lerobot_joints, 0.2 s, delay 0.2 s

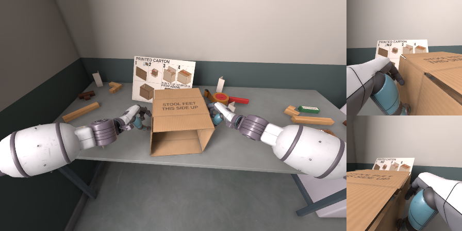R joints 52 64 -45 115 18 -25 84, 727 -239 904, 38 54 -75, 92 -11 39, 36, tips 19 21 153, 21 100 154, 9 54 93. L joints 89 53 -88 113 6 -32 107, 742 54 902, 26 -58 -77, -94 3 -34, 34, tips 15 -21 152, 21 -96 155, 9 -54 92. Torso joints 457. Base. Head -7 43. Camera 209 -10 1420, 73 -9 -68, -12 -99 0
{"right_j1.pos": 51.7, "right_j2.pos": 64.4, "right_j3.pos": -45.4, "right_j4.pos": 115.4, "right_j5.pos": 17.8, "right_j6.pos": -25.0, "right_j7.pos": 83.8, "right_grip.pos": 30, "right_thumb_x.pos": 18.7, "right_thumb_y.pos": 20.7, "right_thumb_z.pos": 152.7, "right_index_x.pos": 20.7, "right_index_y.pos": 99.6, "right_index_z.pos": 154.4, "right_middle_x.pos": 8.7, "right_middle_y.pos": 54.1, "right_middle_z.pos": 93.2, "left_j1.pos": 89.2, "left_j2.pos": 52.8, "left_j3.pos": -88.2, "left_j4.pos": 113.3, "left_j5.pos": 6.1, "left_j6.pos": -31.6, "left_j7.pos": 107.2, "left_grip.pos": 28, "left_thumb_x.pos": 15.2, "left_thumb_y.pos": -20.8, "left_thumb_z.pos": 152.4, "left_index_x.pos": 21.1, "left_index_y.pos": -95.9, "left_index_z.pos": 154.9, "left_middle_x.pos": 8.7, "left_middle_y.pos": -53.9, "left_middle_z.pos": 92.4, "t1.pos": 456.7, "forward.pos": 0.0, "left.pos": 0.0, "turn_left.pos": 0.0, "pan.pos": -6.9, "tilt.pos": 42.8}

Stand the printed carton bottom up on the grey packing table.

{"right_j1.pos": 67.6, "right_j2.pos": 67.8, "right_j3.pos": -56.6, "right_j4.pos": 116.1, "right_j5.pos": 43.0, "right_j6.pos": -31.6, "right_j7.pos": 72.8, "right_grip.pos": 8, "right_thumb_x.pos": 22.6, "right_thumb_y.pos": 38.0, "right_thumb_z.pos": 150.6, "right_index_x.pos": 23.6, "right_index_y.pos": 81.9, "right_index_z.pos": 152.5, "right_middle_x.pos": 8.8, "right_middle_y.pos": 54.0, "right_middle_z.pos": 87.2, "left_j1.pos": 99.9, "left_j2.pos": 51.6, "left_j3.pos": -94.0, "left_j4.pos": 114.9, "left_j5.pos": 25.6, "left_j6.pos": -37.2, "left_j7.pos": 104.0, "left_grip.pos": 30, "left_thumb_x.pos": 30.2, "left_thumb_y.pos": -19.1, "left_thumb_z.pos": 153.7, "left_index_x.pos": 21.1, "left_index_y.pos": -95.8, "left_index_z.pos": 154.0, "left_middle_x.pos": 8.6, "left_middle_y.pos": -53.9, "left_middle_z.pos": 92.0, "t1.pos": 455.9, "forward.pos": 0.0, "left.pos": 0.0, "turn_left.pos": 0.0, "pan.pos": -6.9, "tilt.pos": 42.8}
